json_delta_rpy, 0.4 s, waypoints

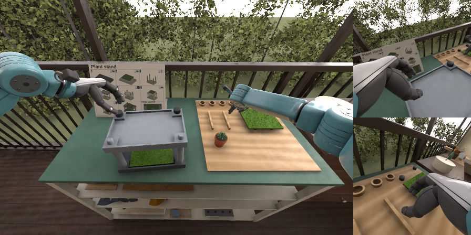R 683 -313 90, 35 13 -93, 34 -94 -1, 44, tips 15 17 124, 24 76 125, 7 76 125. L 501 204 272, 1 -50 -87, -100 -1 0, 44, tips 15 -17 124, 24 -76 125, 6 -76 125. Base. Head 0 44. Camera 140 1 557, 72 0 -69, 0 -100 0

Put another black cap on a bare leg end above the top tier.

{"right": {"position": {"x": -0.4, "y": -0.4, "z": 0.2}, "grip": 0.45, "thumb": {"thumb_x": 0.1, "thumb_y": -0.2, "thumb_z": 0.0}, "index": {"index_x": 0.0, "index_y": -0.4, "index_z": 0.0}, "middle": {"middle_x": 0.0, "middle_y": 0.1, "middle_z": 0.0}}, "left": {"position": {"x": 0.1, "y": 0.1, "z": 0.8}, "grip": 0.45, "thumb": {"thumb_x": 0.1, "thumb_y": 0.2, "thumb_z": 0.0}, "index": {"index_x": -0.1, "index_y": 0.0, "index_z": 0.3}, "middle": {"middle_x": 0.0, "middle_y": -0.1, "middle_z": 0.0}}, "base": {"forward": 78.4, "left": -72.9, "turn_left": 0.1}, "head": {"pan": 0.6, "tilt": 0.2}}
